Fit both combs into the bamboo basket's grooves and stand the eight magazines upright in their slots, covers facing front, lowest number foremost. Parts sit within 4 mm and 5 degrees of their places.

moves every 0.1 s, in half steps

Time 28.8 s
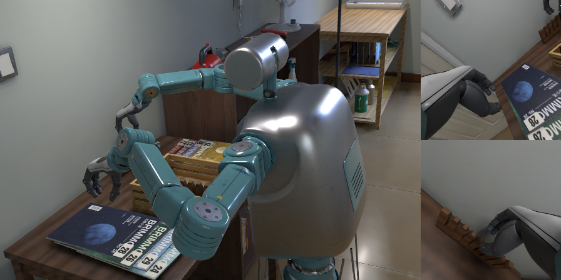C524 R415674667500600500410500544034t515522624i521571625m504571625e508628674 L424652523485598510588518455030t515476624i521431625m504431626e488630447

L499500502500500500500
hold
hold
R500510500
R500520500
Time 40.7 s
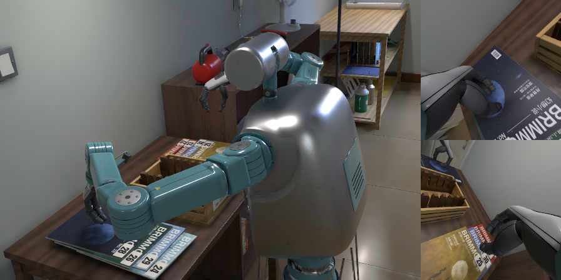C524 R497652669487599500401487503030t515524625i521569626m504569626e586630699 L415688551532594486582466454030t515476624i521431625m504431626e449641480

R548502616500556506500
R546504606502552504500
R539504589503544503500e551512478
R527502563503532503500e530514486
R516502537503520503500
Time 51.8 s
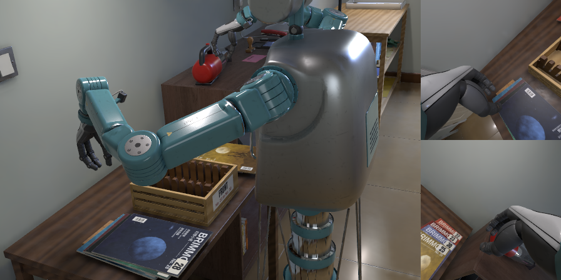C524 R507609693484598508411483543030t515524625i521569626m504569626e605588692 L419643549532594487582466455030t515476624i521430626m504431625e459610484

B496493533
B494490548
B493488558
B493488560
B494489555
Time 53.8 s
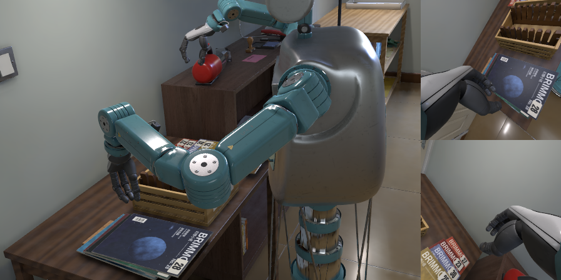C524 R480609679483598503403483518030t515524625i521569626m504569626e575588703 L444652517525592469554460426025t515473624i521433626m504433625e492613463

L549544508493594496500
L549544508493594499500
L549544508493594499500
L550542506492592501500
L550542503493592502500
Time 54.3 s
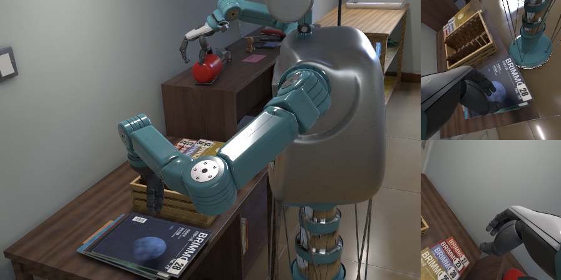C524 R480609679483598503403483518030t515524625i521569626m504569626e575588703 L456664518490589455480454414025t515473625i521433626m504433625e494617464

L550544501493592502500
L550544501495594503500e509504492
L550544501495594506500
L548542499495592506500
L547544498498592506500
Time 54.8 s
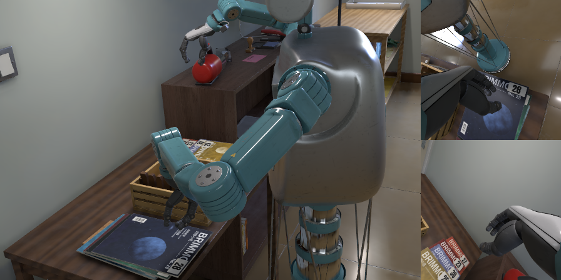C524 R480609679483598503403483518030t515524625i521569626m504569626e575588703 L468676519453585476424447461025t515473625i521433626m504433625e498619461

L546544495498592506500
L545542497499592507500
L542540497502588507500
L537536497502576504500
L528528498502562504500
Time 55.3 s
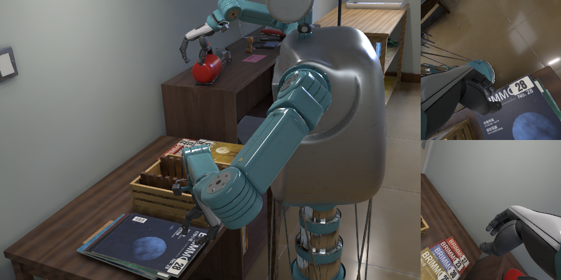C524 R480609679483598503403483518030t515524625i521569626m504569626e575588703 L479686520445582518422442525025t515473625i521433626m504433625e504620455

L517518499500540503500
L508510499500522503500
L503504500502510501500
hold
hold
hold
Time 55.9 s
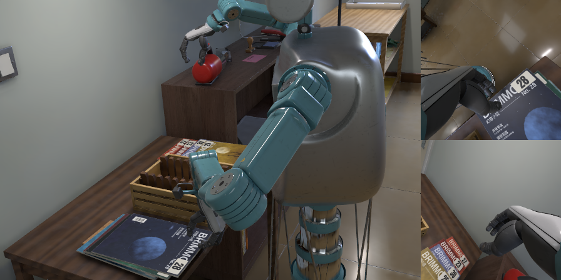C524 R480609679483598503403483518030t515524625i521569626m504569626e575588703 L481688520447581527428441536025t515473625i521433626m504433625e506619453

L501512498
L501524498
L503536500
L503544500
L500538500
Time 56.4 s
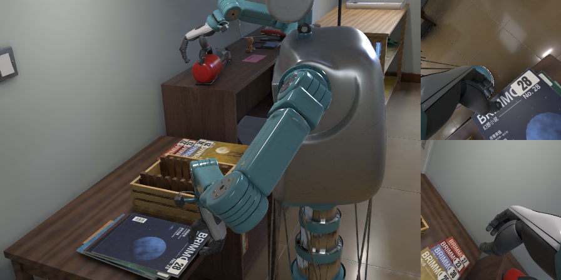C524 R480609679483598503403483518030t515524625i521569626m504569626e575588703 L481695520447581527428441536025t515473625i521433626m504433625e507622454

L495526503500502500500
L486512507
L481502510
L481498510
L486500507
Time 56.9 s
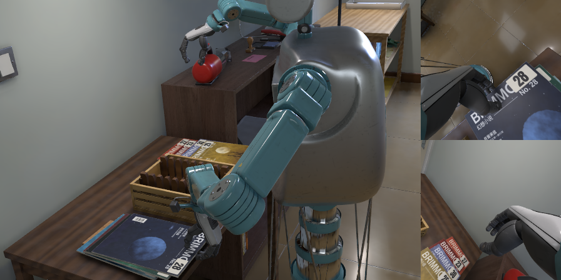C524 R480609679483598503403483518030t515524625i521569626m504569626e575588703 L478699522448581527428441536025t515473625i521433626m504433625e505624457

L493500502
hold
hold
hold
Lt500495500i500506500m500505500
hold
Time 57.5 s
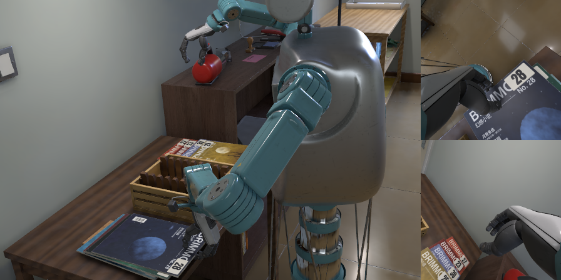C524 R480609679483598503403483518030t515524625i521569626m504569626e575588703 L477699522448581527428441536021t515471625i521435626m505435626e505624457

Lt500495500i500506500m500505500
Lt500495500i500500499m500505500
Lt500500499m500505500
Lt500501500m500505500
Lt500496499i500503499m500501499
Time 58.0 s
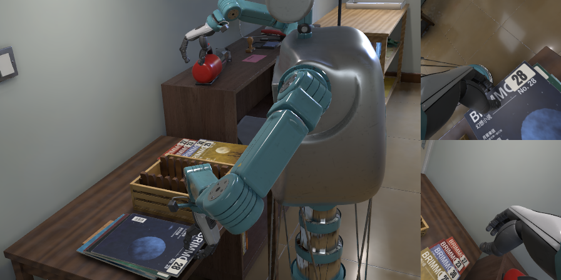C524 R480609679483598503403483518030t515524625i521569626m504569626e575588703 L477699522448581527428441536016t515469624i521436625m504441626e505624457

Lt501489497i499508498m500503498
Lt501482495i499511497m500505497
Lt502482494i499512497m500506497
Lm500507497
Lt502485495i500512496
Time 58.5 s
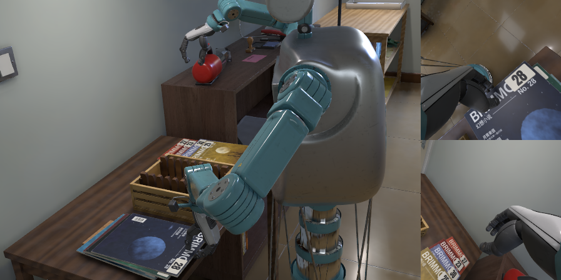C524 R480609679483598503403483518030t515524625i521569626m504569626e575588703 L477699522447580527428440536009t515464623i521438625m504441625e505624457

L500502500498500499500
hold
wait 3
L501500498
L504500498
L504498498
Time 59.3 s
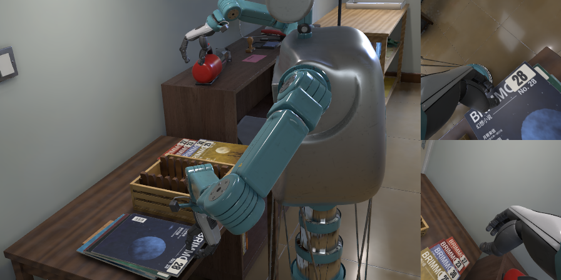C524 R480609679483598503403483518030t515524625i521569626m504569626e575588703 L477699522447580527428440536009t515464624i522439625m504441625e505624457

L505494497
L507486495
L507476498
L503462500
L496450502
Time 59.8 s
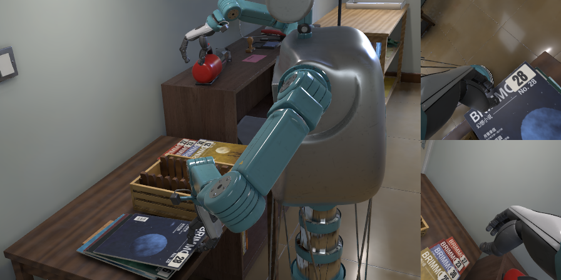C524 R480609679483598503403483518030t515524625i521569626m504569626e575588703 L478692521447580527428440536006t516462623i522441624m504442625e505622455

L488436505
L482424508t501489496i499509497
L475414513498500499500t501488496i499509497m500506497
L466408518
L458406522498500496500
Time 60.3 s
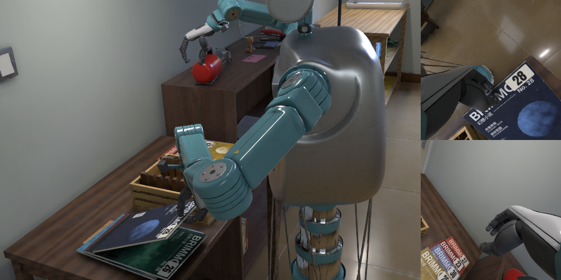C524 R480609679483598503403483518030t515524625i521569626m504569626e575588703 L472670524448581526428441537001t515460623i521444624m504443624e500615456

L451408523m500506498
L445412530498500496500i499508497e450466539
L440416533498500496500
L437424533498500496500e451458550
L437430533498500496500e455440546
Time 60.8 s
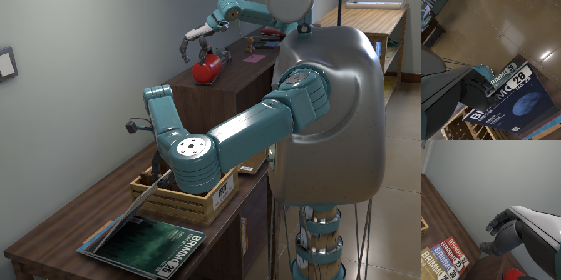C524 R480609679483598503403483518030t515524625i521569626m504569626e575588703 L456647532452584525425446538000t515460623i520445623m504445624e487606467

L440432530497498495500t501488496e460430547
L445436527497498495500e465430549
L454440523497494495500e472432547
L460442521497488492500e480434541
L469444518498480490500t500486495e485442542
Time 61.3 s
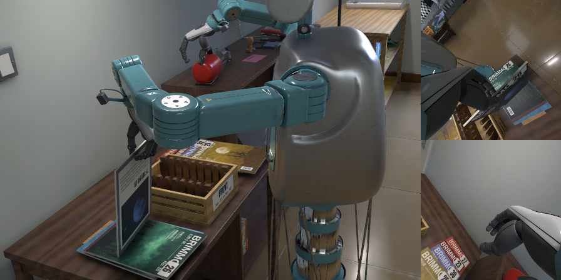C524 R480609679483598503403483518030t515524625i521569626m504569626e575588703 L444631539457588519419453534000t516461624i520445623m504446624e479588480

L474448515498468490500e490446539
L481454513498454490500e493454536
L485458511499442489500e494470532
L487462510500430487500e494480529
L487466510502422489500e496488520
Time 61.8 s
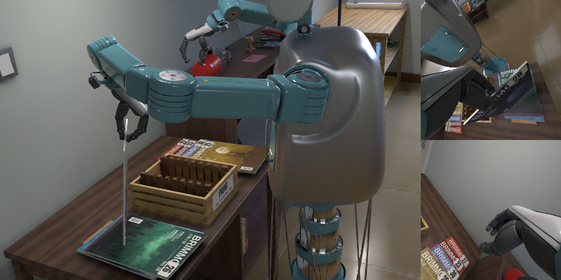C524 R480609679483598503403483518030t515524625i521569626m504569626e575588703 L439620541463593497408463488000t515460624i520445623m504446624e476577489

L489470509504416490500e497488513
L487472510505414491500e502490501
L488470508507412492500e502486491
L488474508508410494500e507492480
L486474507510410495500
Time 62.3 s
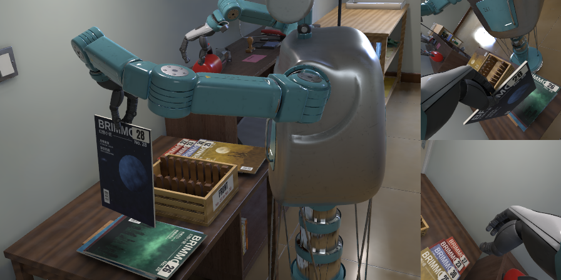C524 R480609679483598503403483518030t515524625i521569626m504569626e575588703 L436612543482596479444472422000t515460624i520445623m504446624e477575489

L486476507511410496500
L489478506514410499500t499486494i500507498m501504499
L491480511514410502500
L494486513516412503500
L495490515515412505500e522486459
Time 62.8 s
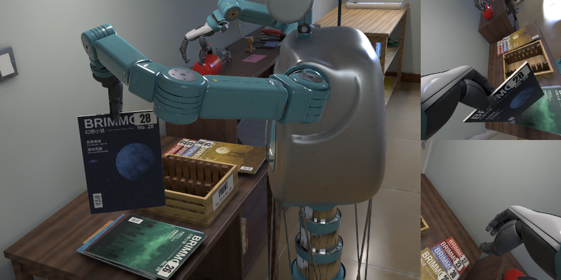C524 R480609679483598503403483518030t515524625i521569626m504569626e575588703 L434608546498599484521484404000t515460623i520445624m505445625e481573478

L497492516513414506500e522478469
L500494518513416509500e517478480
L500498518512424508500e511478494
L500496518512434508500e506478502
L501498514509448508500e503478508
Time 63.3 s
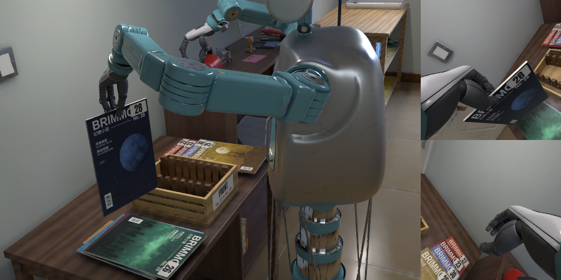C524 R480609679483598503403483518030t515524625i521569626m504569626e575588703 L434607551498600493579497438000t515459623i520445624m505445625e485568474

L501498511506460505500
L501498508503472503500
L500498506502482501500
Li500508497m500506497
hold
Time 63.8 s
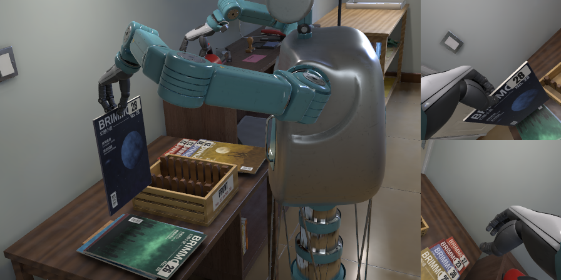C524 R480609679483598503403483518030t515524625i521569626m504569626e575588703 L434607552497600495589500454000t515459623i520445624m504445625e485565476

L501500498500500500500
hold
L500500500
hold
hold
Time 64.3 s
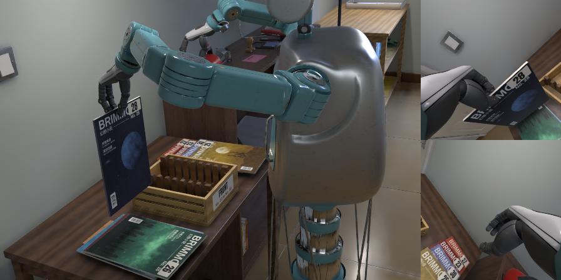C524 R480609679483598503403483518030t515524625i521569626m504569626e575588703 L434607552497600495589500454000t515460623i520445624m504445625e485565476

L500498500500498500500
hold
hold
hold
hold
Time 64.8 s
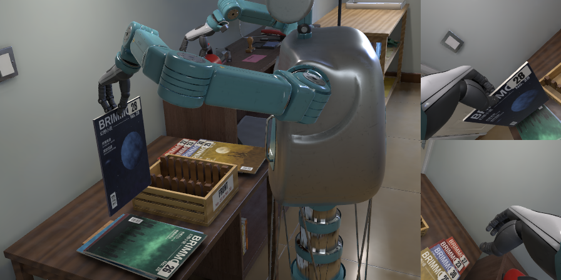C524 R480609679483598503403483518030t515524625i521569626m504569626e575588703 L434607552497600495589500455000t515460623i520445624m504445625e485565476

L500500503
L502500507
L504498511
L507498519
L511498528500502500500
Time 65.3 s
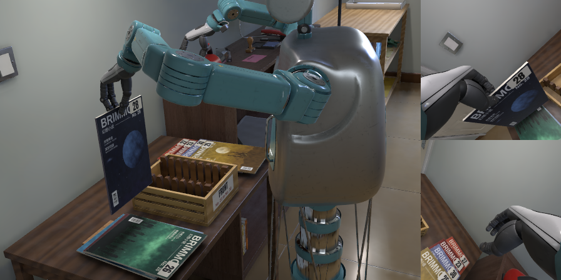C524 R480609679483598503403483518030t515524625i521569626m504569626e575588703 L435607555497600495589500455000t515460623i520445624m504445625e485564478

L516498543
L523498556
L531498571499502502500
L537500580e486482565
L542500586e490478573
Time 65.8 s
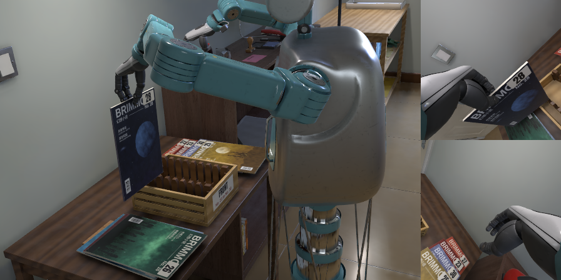C524 R480609679483598503403483518030t515524625i521569626m504569626e575588703 L442607573497600494588500453000t515460623i520445624m504445625e481562490

L545500592e492480583
L547500593e495484585
L546500590e499488584
L543500582e503492576
L536500571e508490570
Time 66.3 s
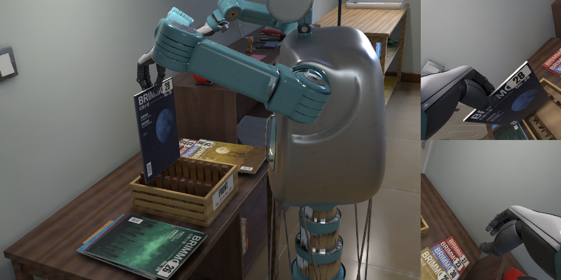C524 R480609679483598503403483518030t515524625i521569626m504569626e575588703 L454607597497600494589500453000t515460623i520445624m504445625e480558512

L530500557
L523498544
L515498529
L508500518
L505500510
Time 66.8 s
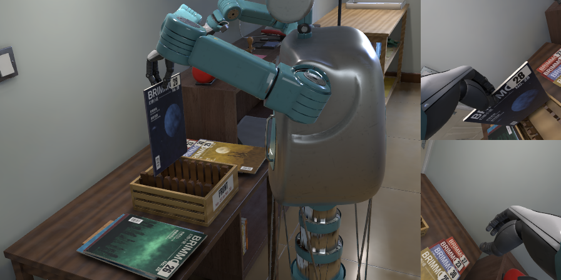C524 R480609679483598503403483518030t515524625i521569626m504569626e575588703 L459607606497600494589500453000t515460623i520445624m504445625e482557523

hold
hold
hold
L500500500
L500502500
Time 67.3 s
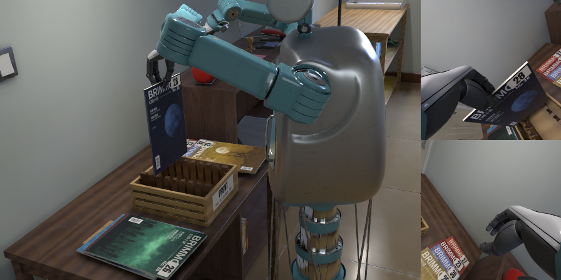C524 R480609679483598503403483518030t515524625i521569626m504569626e575588703 L459607606497600495589500453000t515460623i520445624m504445625e482557523

L500506500
L500510500497500500500
L500510500
L502510501
L502510501
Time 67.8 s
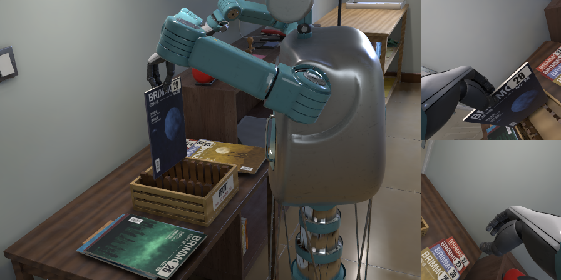C524 R480609679483598503403483518030t515524625i521569626m504569626e575588703 L459610606497600493588500453000t515460623i520445624m504445625e481558524

L500510500
L500510500
L500512500
L500512500m500505498
L502510501
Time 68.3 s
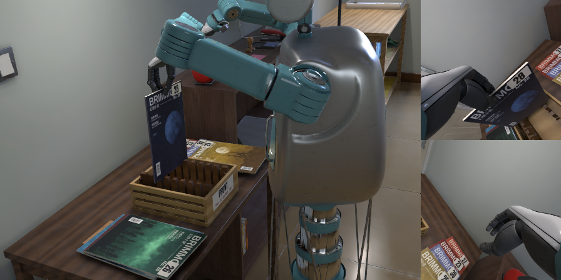C524 R480609679483598503403483518030t515524625i521569626m504569626e575588703 L459613606497600493589500453000t515460623i520445624m504445625e481559524

L500508503
L502508504
L503506505
L506504508
L505502510
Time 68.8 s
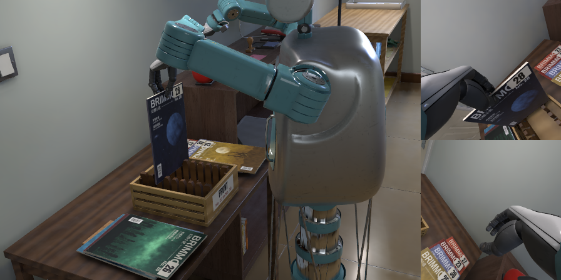C524 R480609679483598503403483518030t515524625i521569626m504569626e575588703 L460615608497600493589500453000t515460623i520445624m504445625e481560526

L505502510
L505502510
L503504508
L503506505
L500510503
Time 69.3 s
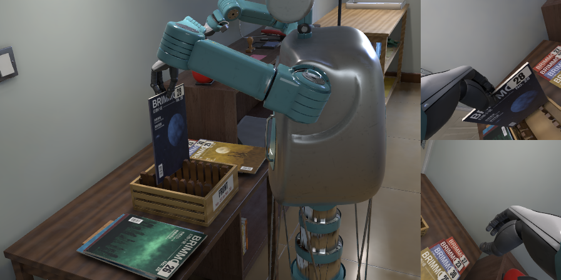C524 R480609679483598503403483518030t515524625i521569626m504569626e575588703 L461617610497600493589500453000t515460623i520445624m504445625e481561528

L502510501
L500506500
L500504500
hold
hold
hold
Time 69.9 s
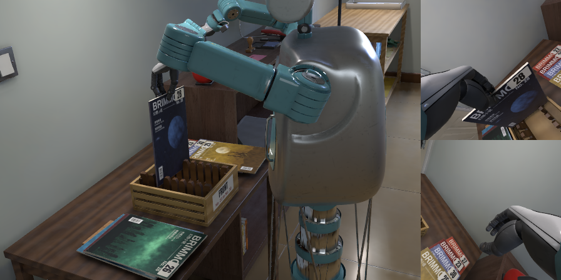C524 R480609679483598503403483518030t515524625i521569626m504569626e575588703 L461619610497600493588500453000t515460623i520445624m504445625e481562528

L504506498502498501500t499489496i500506498m500504499
L507514495505494504500t499491497i500505499m500503499e501496498
L509526492508492507500t499492498i500504499
L509532492509490505500t499493498
L507534492507492504500t499494498i500503499m500502499
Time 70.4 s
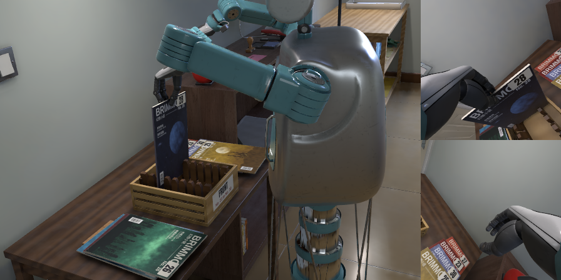C524 R480609679483598503403483518030t515524625i521569626m504569626e575588703 L462624609493600498591505459000t514460624i521445624m504445625e480563527

L501528490506496500500
L493520483507498498500t500494498i500502499
L488512477510500495500i500503499m501504499
L490508475510502495500
L493506483507502495500
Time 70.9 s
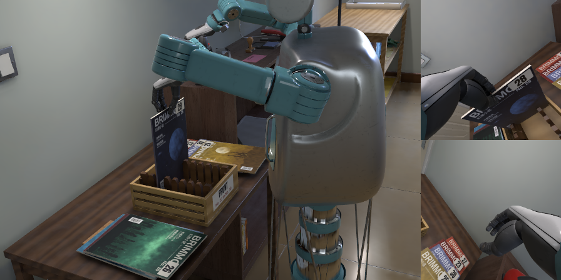C524 R480609678483598503403483518030t515524625i521569626m504569626e575588703 L461628604495600505592507460001t514460624i521445624m504445626e477566520

L497504492
hold
Lt501494498
hold
Lt501496499i500502500m500503499
Lt500499500i500501500m500501500
Lt500501500i500499500m500499500
Lt500501500
Lt500502500i500498500m500498500
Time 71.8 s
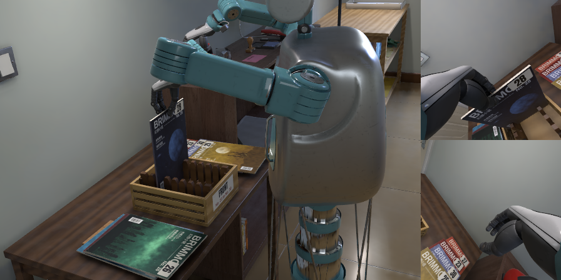C524 R480609679483598503403483518030t515524625i521569626m504569626e575588703 L460629603496600506591506460003t513462624i521444625m504444626e477567519

Lt500502500i500497500m500497500
Lt500506500i500494500m500493500
Lt501509500i500490500m500490499
Lt501509500i500493500
Lt501506500i500495500
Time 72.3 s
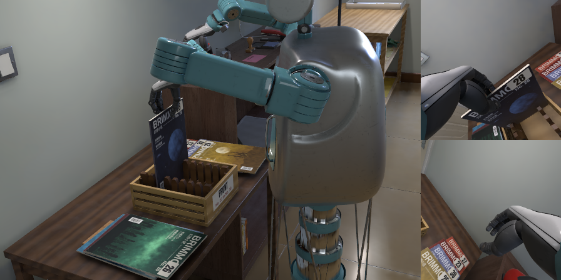C524 R480609679483598503403483518030t515524625i521569626m504569626e575588703 L460629603496600506592506460022t514471624i521435625m504433625e477567519

Lt501503500i500498501m500499500
hold
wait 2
L500498500
L500492500
L500482500
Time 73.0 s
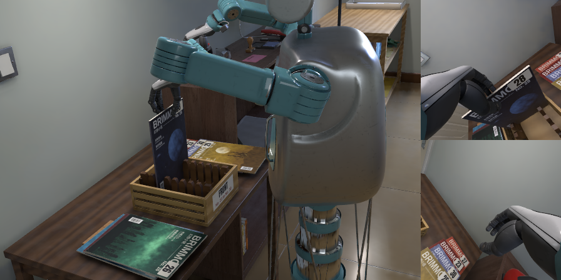C524 R480609679483598503403483518030t515524625i521569626m504569626e575588703 L460628603496600506591506460024t515473624i521433626m504433625e477567518

L500468500e508476499
L500456500
L504446493498508499500
L507444482497520497500
L517454462495542493500
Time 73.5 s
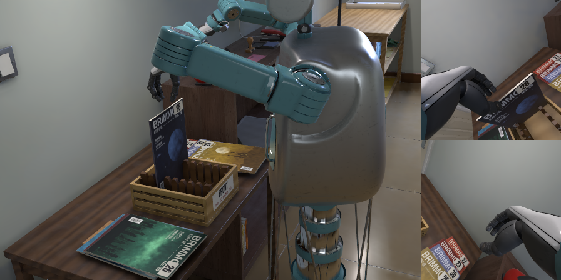C524 R480609679483598503403483518030t515524625i521569626m504569626e575588703 L462615601498600505587504450024t515473624i521433626m504433625e479561514

L528472440491560489500
L533500422486576488500
L532528414484588488500e497546402
L525556413482592490500e497560418
L517576417481592494500e497568439
